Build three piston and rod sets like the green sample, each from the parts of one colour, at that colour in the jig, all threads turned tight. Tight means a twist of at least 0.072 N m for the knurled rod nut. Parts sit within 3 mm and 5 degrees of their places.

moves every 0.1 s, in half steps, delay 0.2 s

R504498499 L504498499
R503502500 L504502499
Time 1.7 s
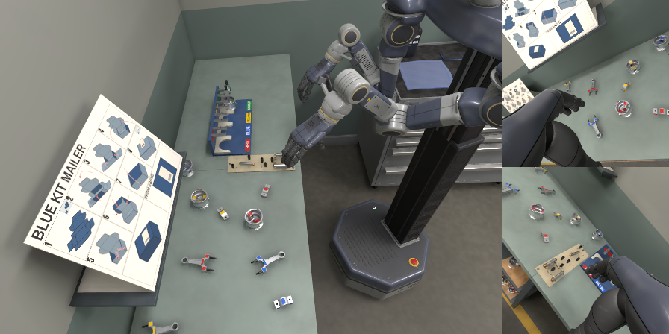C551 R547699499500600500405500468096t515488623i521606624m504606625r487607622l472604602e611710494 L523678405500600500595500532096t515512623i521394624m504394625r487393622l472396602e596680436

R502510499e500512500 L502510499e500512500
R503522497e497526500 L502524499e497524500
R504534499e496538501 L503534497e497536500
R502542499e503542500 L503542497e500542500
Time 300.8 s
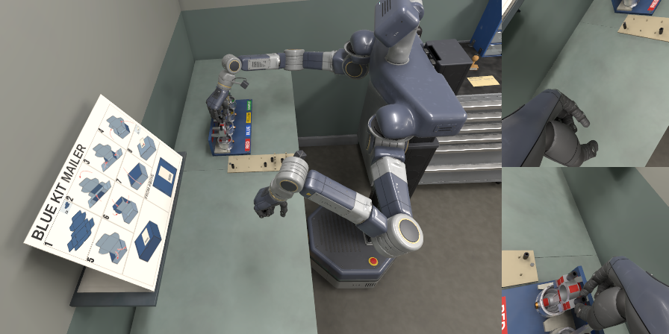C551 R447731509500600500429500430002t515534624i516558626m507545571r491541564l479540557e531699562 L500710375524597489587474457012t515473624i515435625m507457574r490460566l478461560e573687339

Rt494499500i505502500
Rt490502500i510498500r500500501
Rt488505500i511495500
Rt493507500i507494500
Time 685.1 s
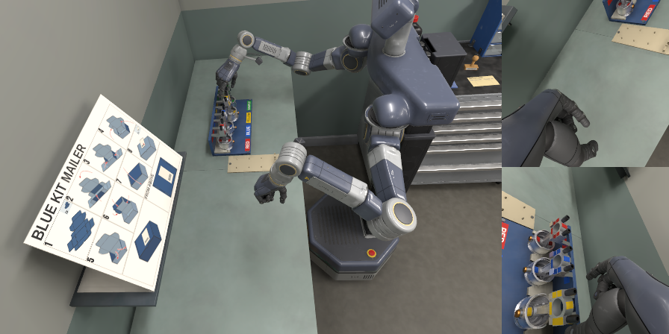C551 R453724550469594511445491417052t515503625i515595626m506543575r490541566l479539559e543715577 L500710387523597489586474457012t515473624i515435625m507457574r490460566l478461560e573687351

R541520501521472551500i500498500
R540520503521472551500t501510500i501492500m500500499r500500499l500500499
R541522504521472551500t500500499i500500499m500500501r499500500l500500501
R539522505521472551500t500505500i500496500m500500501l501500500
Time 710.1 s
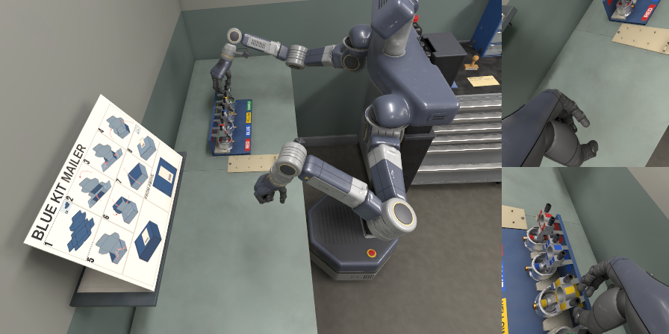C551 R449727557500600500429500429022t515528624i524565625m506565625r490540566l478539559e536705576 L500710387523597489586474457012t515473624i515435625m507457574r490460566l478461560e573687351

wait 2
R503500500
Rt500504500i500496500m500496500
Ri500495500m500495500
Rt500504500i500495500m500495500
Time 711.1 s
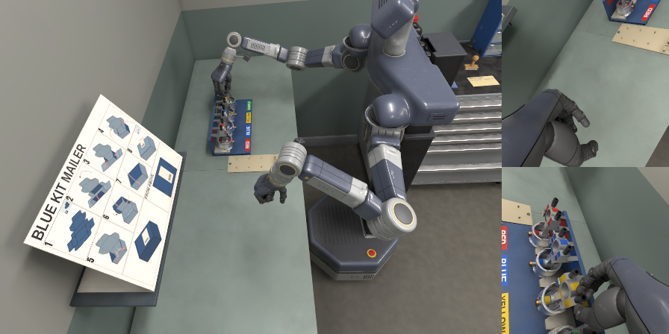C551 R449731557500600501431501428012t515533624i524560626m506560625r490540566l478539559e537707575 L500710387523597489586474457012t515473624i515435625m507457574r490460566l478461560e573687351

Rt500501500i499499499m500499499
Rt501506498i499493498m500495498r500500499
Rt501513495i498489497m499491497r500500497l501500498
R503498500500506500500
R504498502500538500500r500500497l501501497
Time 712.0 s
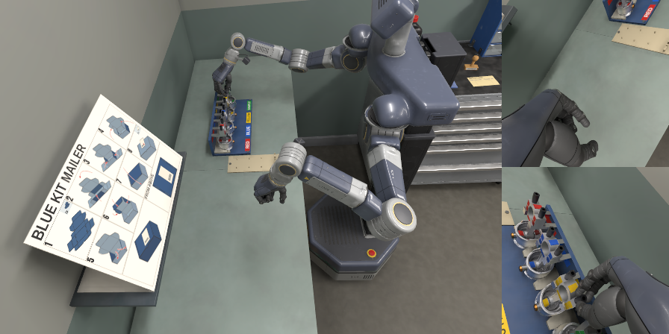C551 R449731557501600501413501450003t514538624i524556626m506556625r490540562l479540556e540711577 L500710387524597489586474457012t515473624i515435625m507457574r490460566l478461560e573687351

R503498500500588500500t506511497i498493498m500492496r500501497l500500498
R503498503500556500500t505510496m500493496r500501497l500501498
Ri498495497l500501498
Rt506511496i498495498m500491496r500501498l500501498
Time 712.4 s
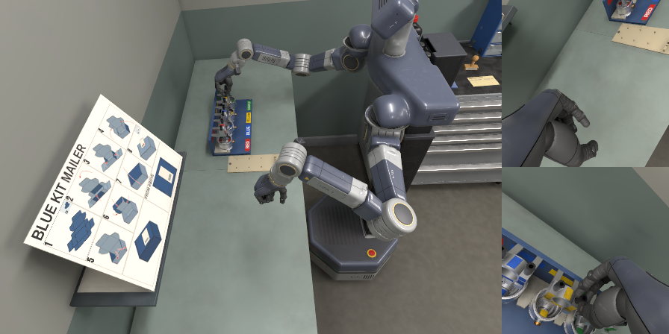C551 R450731556500600500401500515002t511539623i524554625m506557626r490540559l479540554e542716575 L500710387523597489586474457012t515473624i515435625m507457574r490460566l478461560e573687351

Rt507513496i498495498m500490496r500501499
Rt505511497i498496499m500492497
R503498503t502503499i499498499m500497499
Rt500499500i500500499m500501500r500499501l500500501
R503498503t500497500i500502500m500502500
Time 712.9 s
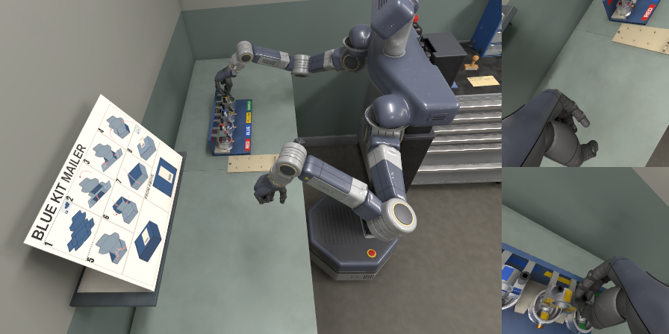C551 R450731556500600500403500524002t510539623i524554625m506558626r490541557l478541551e541716574 L500710387523597489586474457012t515473624i515435625m507457574r490460566l478461560e573687351

Rt501496500i500504500m499503499
Rt501496500i500504500m499504499
Rt503494501i500509500m500506499r500500502l501498503
Rt503494501i500509500m501504500r500501504l500499503
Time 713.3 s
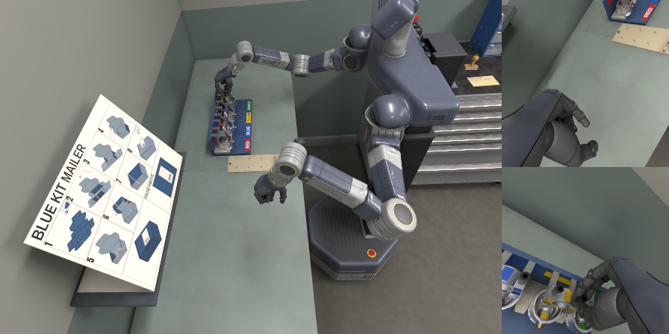C551 R450731556500600500403500524007t510536623i524557625m506561626r490540558l478541552e541716574 L500710387523597489586474457012t515473624i515435625m507457574r490460566l478461560e573687351

Rt504495501i499508500r500500505l501498505
Ri499502500
Rl501499504
Ri500498500r500500502l500500502
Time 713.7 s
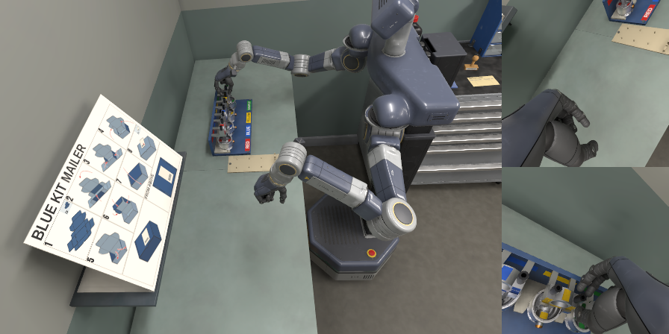C551 R450731557500600500403500524020t512530624i524565625m506566625r490541560l478540555e541716574 L500710387523597489586474457012t515473624i515435625m507457574r490460566l478461560e573687351

Rr500500502
R503496500r500500502l500500501
R502478499500498500500r500500502
R502462496500492500500
R502468490500472500500
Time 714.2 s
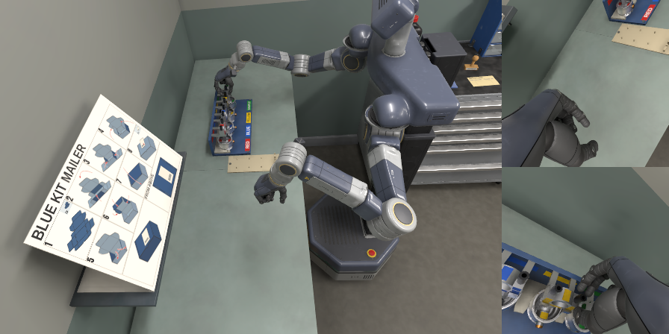C551 R450731556500600500403500524022t514529624i524565625m506566625r490540565l478539559e541716574 L500710387523597489586474457012t515473624i515435625m507457574r490460566l478461560e573687351

R500484484500454500500
R501494483500446500500e502490509
R501496483498444501500
R500498482498444501500
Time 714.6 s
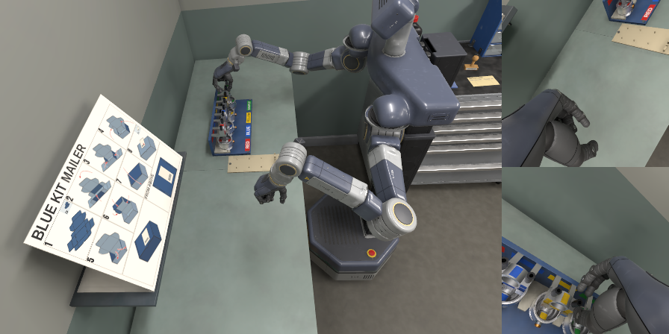C551 R449725554500600501400500504022t514529624i524565625m506566625r490540566l479539560e540713575 L500710387523597489586474457012t515473624i515435625m507457574r490460566l478461560e573687351

R501498480500442500500
R501498480500442500500
R500498482500444500500
R501508483500450500500
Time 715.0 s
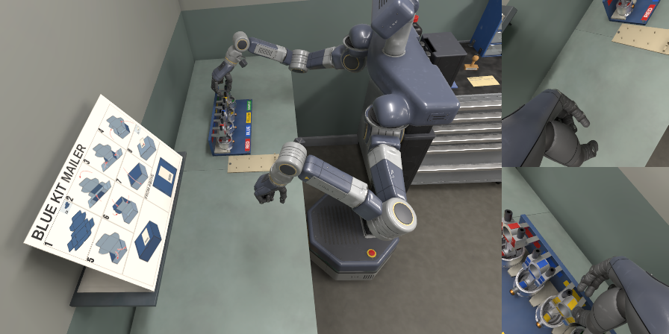C551 R449725550500600500408500462022t514529624i524565625m506566625r490540566l479539560e539710576 L500710387523597489586474457012t515473624i515435625m507457574r490460566l478461560e573687351

R501516486498460501500
R502528493500476500500
R503532500
R503522500
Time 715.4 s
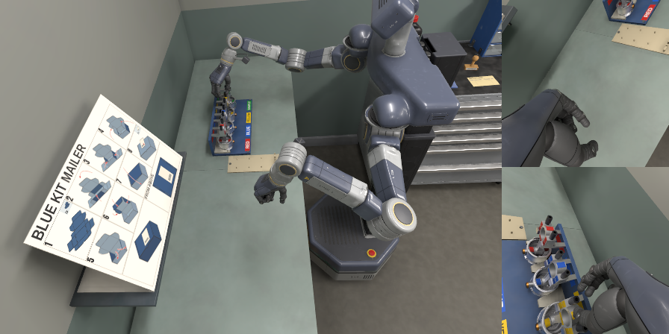C551 R449727546500600500428500431022t514529624i524565625m506566625r490540566l479539560e535707573 L500710387523597489586474457012t515473624i515435625m507457574r490460566l478461560e573687351

hold
hold
hold
Rt501504500i500496500m500495500
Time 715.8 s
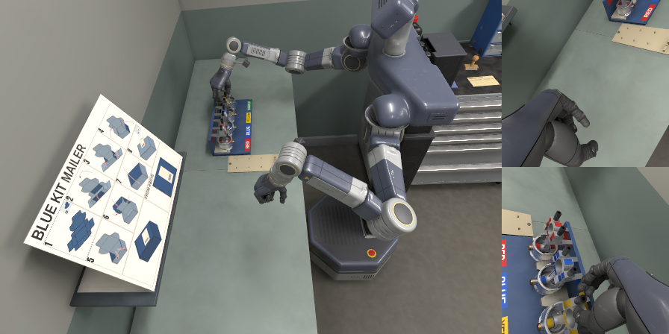C551 R449731546500600500430500428022t514529624i524565625m506566625r490540566l479539560e535709572 L500710387523597489586474457012t515473624i515435625m507457574r490460566l478461560e573687351

hold
Rt500504500i500496500m500495500
Rt500503500i500496500m500495500
Rt500503500i500496500m500495500
Rt500503500i500496500m500495500
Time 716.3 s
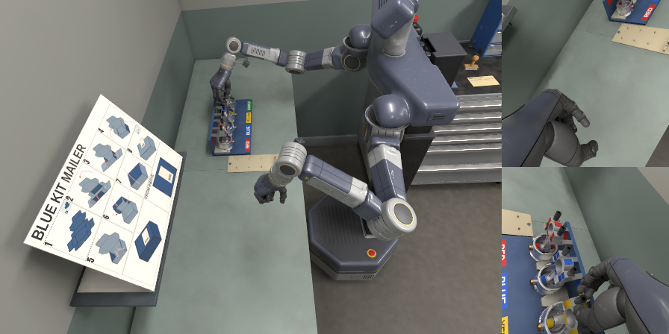C551 R449731546500600500430501428014t515532624i524562625m506561625r490540566l479539560e535709572 L500710387523597489586474457012t515473624i515435625m507457574r490460566l478461560e573687351

Rt500504500i500496500m500494499
Rt500502500i500495500m500499499
Rt500504499i499499500m500497499
R504500502t501512496i498496498m499494497r500500497l500501498
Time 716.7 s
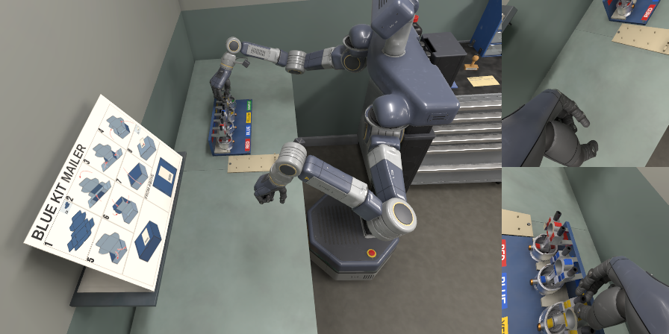C551 R449731546500600500430501428007t515535625i524557626m506556626r490540566l479539560e535709572 L500710387523597489586474457012t515473624i515435625m507457574r490460566l478461560e573687351

Rt502517494i498494497m499491496l501500497
Rt501513495i499494497m499493496r500500497l501501497
R503498500498520501500t501513496i499493498m500492497r500500497l501501497e509506508
R503498500500558500500t501512496r500500497
R504498502500584500500i499493498m500493497r500500497l500500498
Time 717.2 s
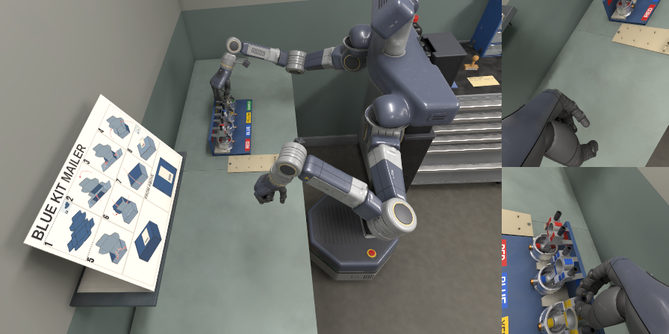C551 R449731546500600500430501428004t515537624i523557625m506555625r490540563l479539557e535709572 L500710387523597489586474457012t515473624i515435625m507457574r490460566l478461560e573687351

R506500500500592500500t502513495m500491496r500500497l500500498
R504500499500592500500t504512496m499491496l500500498
R503500497500592500500t506513496r500501497l500501498
R503498500500572503500t507515495i498494497m499489494l500501498
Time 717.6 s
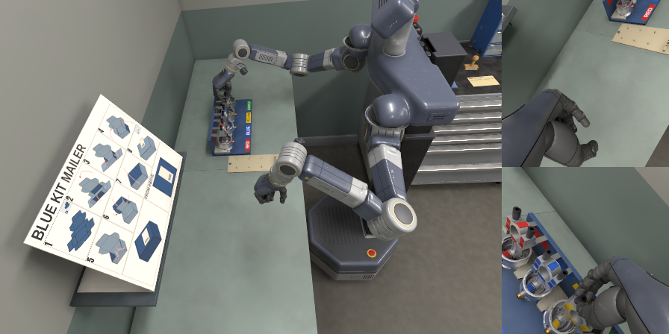C551 R449731546500600500403500475004t512537623i524556625m506556626r491540560l479540554e540715574 L500710387523597489586474457012t515473624i515435625m507457574r490460566l478461560e573687351

R503498500501536502500t509516494i498493497m500488493
Rt510517494m500487493r499501499l500501499
Rl500501499
Rt511517494i497492497r499501499
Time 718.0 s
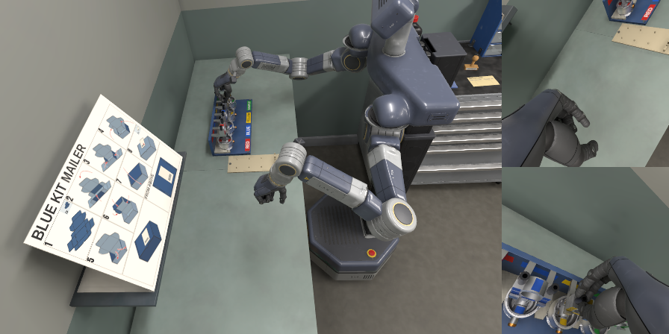C551 R449731545499600501403499524002t510538623i524555625m507557626r491541557l479541552e538717570 L500710387524597489586474457012t515473624i515435625m507457574r490460566l478461560e573687351

Rt505509497i498496498m499493497
Rt499500500i500499500m499500500r501499500l500499501
Rt500499500i500501500m500502500r501499501
Rt500497500i500502500m500503500
Rt501496500i500504500m500503500
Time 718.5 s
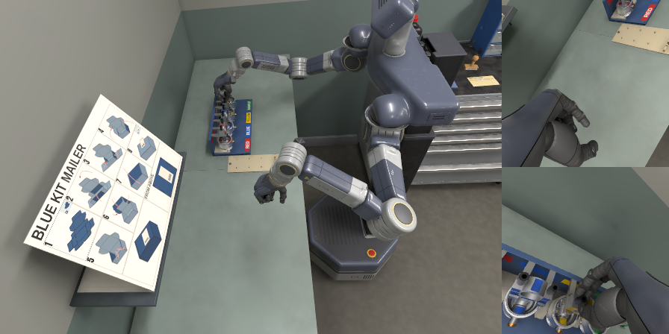C551 R449731545500600501403499524005t510537623i525556625m507558626r490541556l478542551e538716570 L500710387523597489586474457012t515473624i515435625m507457574r490460566l478461560e573687351

Rt502492500i500508500m500508499r500500502l501500501
Rt503494501i500508500m499508499r500498503l500500503
R501498502t504496501i499506500m499505499r499499505l501498505
Rt503498501i499502501m499500500l500499503
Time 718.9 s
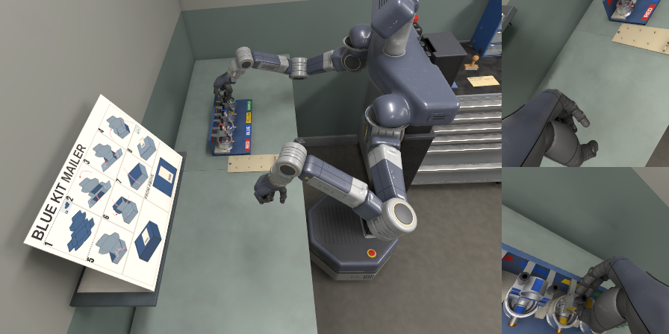C551 R449731545500600501403500524016t511531623i525562625m507564626r491541558l478541553e538716570 L500710387523597489586474457012t515473624i515435625m507457574r490460566l478461560e573687351

Ri499500500r500500503l500500503
Ri500499500r500500502l500500502
Rr500500502
Rr500500502
Rt501500500r500500502l500500501
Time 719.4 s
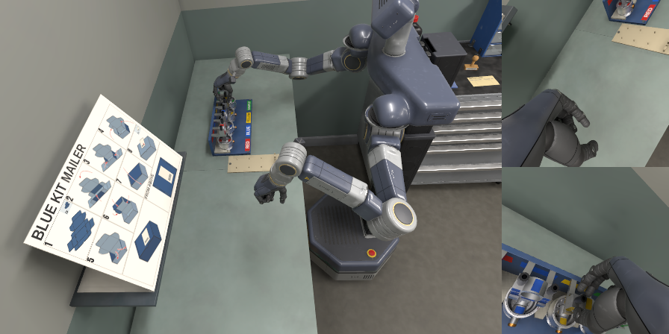C551 R449731545500600501403500524022t514528625i524565625m506566626r490540563l478540558e538716570 L500710387523597489586474457012t515473624i515435625m507457574r490460566l478461560e573687351

hold
R503488500r500501501e497488505
R503466500500496500500l501499501
R503462495500482500500
R502476485497462500500
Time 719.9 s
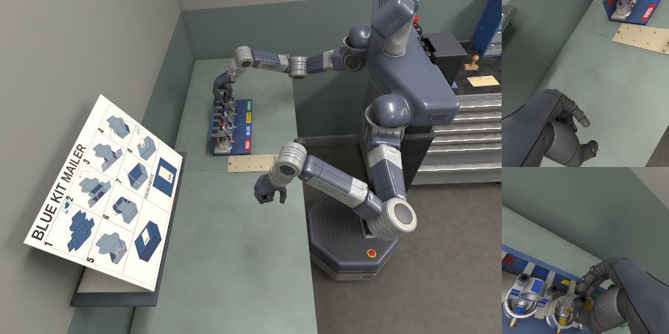C551 R449729545500600501403500524022t515528625i524565625m506566626r490540566l478540559e537715570 L500710387523597489586474457012t515473624i515435625m507457574r490460566l478461560e573687351

R500490482497448500500
R500496482500444500500
R501498480500442500500
R502498477500442500500
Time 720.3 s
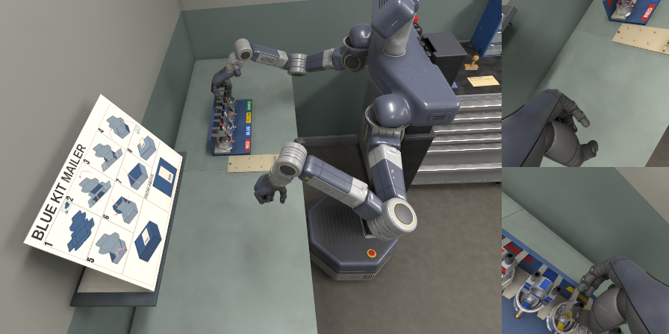C551 R449725542500600500400500494022t515528625i524565625m506566626r490540566l479539560e537713572 L500710387523597489586474457012t515473624i515435625m507457574r490460566l478461560e573687351

R502496477498442501500
R500498479498442501500
R501504480500446500500
R501512483500454500500
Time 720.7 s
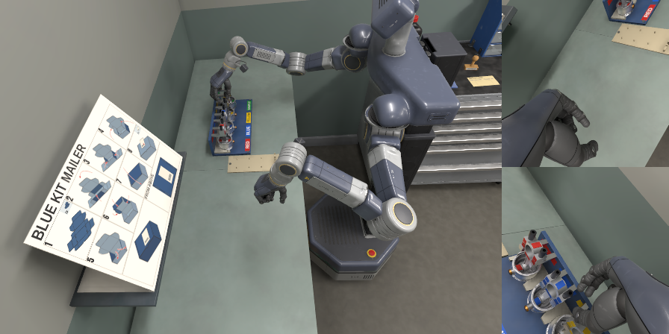C551 R449724537500600500412500452022t515528625i524565625m506566626r490540566l479539560e535711571 L500710387523597489586474457012t515473624i515435625m507457574r490460566l478461560e573687351

R502522487500466500500e491492492
R503532497
R504528502
hold
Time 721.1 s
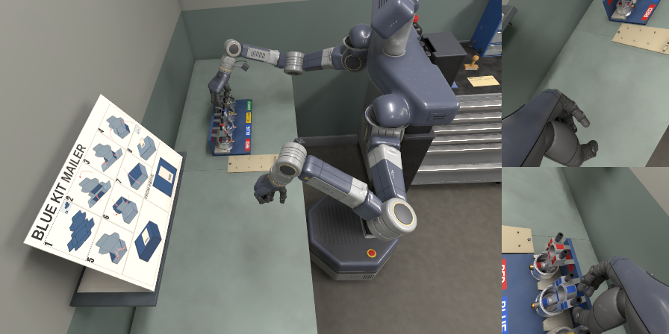C551 R448728533501600500431500428022t515528625i524565625m506566626r490540566l479539560e532708569 L500710387523597489586474457012t515473624i515435625m507457574r490460566l478461560e573687351

R501502502
hold
hold
Rt500506500i500495500m500495500
hold
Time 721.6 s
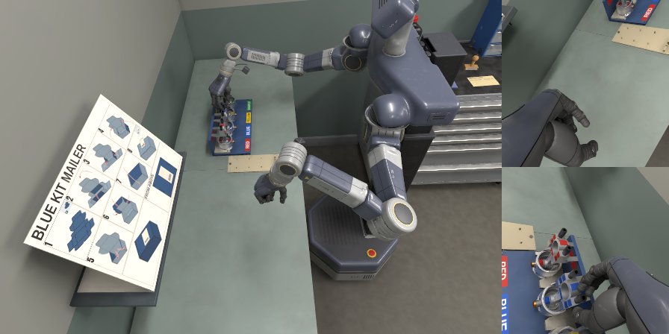C551 R448731533500600500431500428022t515528625i524565625m506566626r490540566l479539560e533710569 L500710387523597489586474457012t515473624i515435625m507457574r490460566l478461560e573687351

Ri500495500m500494500
Rt500505500i500495500m500494500
Rt500505500i500495500m500494500
Rt500505500i500496500m500494500
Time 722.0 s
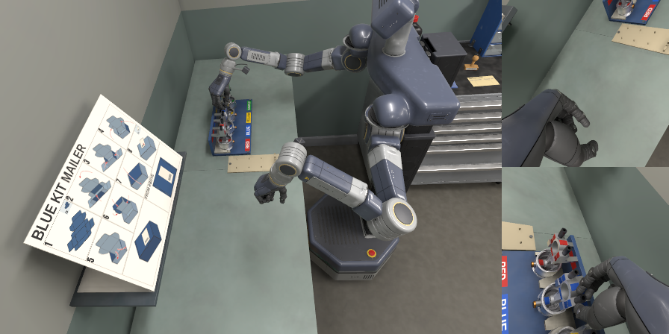C551 R448731533500600500431500428011t515534625i524560625m506560626r490540566l479539560e533710569 L500710387523597489586474457012t515473624i515435625m507457574r490460566l478461560e573687351

Rt500503499i499498499m500498499
Rt501511496i498495498m500495497r500500498l500500498
Rt502518493i498491497m499492495r500500497l500500497
Rt502520492i498490496m499491495l501500497
R504498502500522500500t502520492i498489496m499490495r500500497l501501497
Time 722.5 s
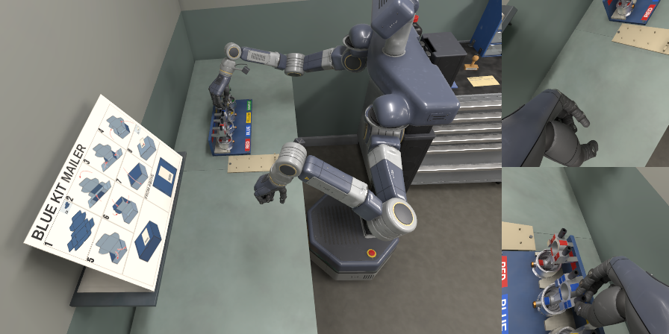C551 R448731533501600500431500428005t515537624i524558626m507556626r490540565l479539559e533710569 L500710387523597489586474457012t515473624i515435625m507457574r490460566l478461560e573687351

R504498502500560500500r500500497
R504498499500586500500l500500498
R504498499500596500500t503518493r500500497l500500498
R504498499500598500500
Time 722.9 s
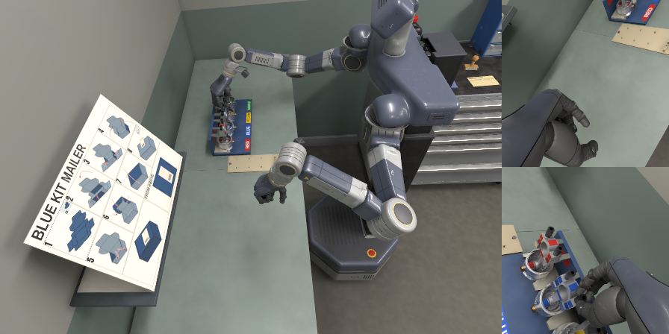C551 R449731533501600500413501451003t514539624i524557625m506556625r490540561l479540555e535713570 L500710387524597489586474457012t515473624i515435625m507457574r490460566l478461560e573687351

R503498500500598500500t506518493m500489495r500501497l500501498e479496473
R503498500500598500500
R503498500500598500500
R503498500500576500500t509518493m499488494r499501498l500501498
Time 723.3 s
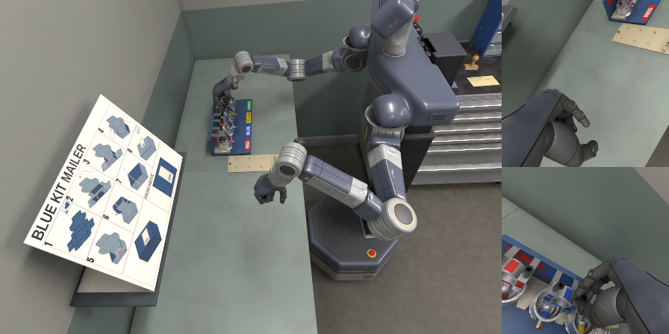C551 R449731533500600499402501522002t511539623i524555625m506557626r491541558l479540553e535716566 L500710387523597489586474457012t515473624i515435625m507457574r490460566l478461560e573687351

R503498500502536499500
Rt512518493i498493497m499487493
R504496505500502500500t513518493r500502499
hold
